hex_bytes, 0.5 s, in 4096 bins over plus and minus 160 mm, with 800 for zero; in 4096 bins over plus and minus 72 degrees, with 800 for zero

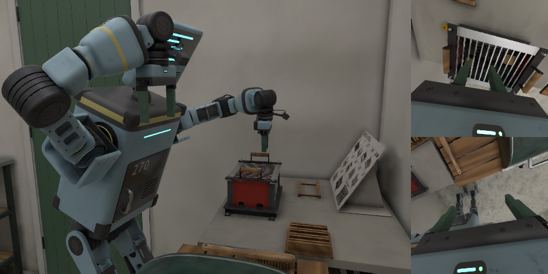R -118 90 823, 0 100 0, -41 0 -91, 110. L 247 296 1375, 3 99 10, -28 10 -95, 41. Base. Camera 532, 0 18 98, 100 2 0

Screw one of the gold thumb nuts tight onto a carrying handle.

80080080080080080000091F2778A57997FC8019FC800800800
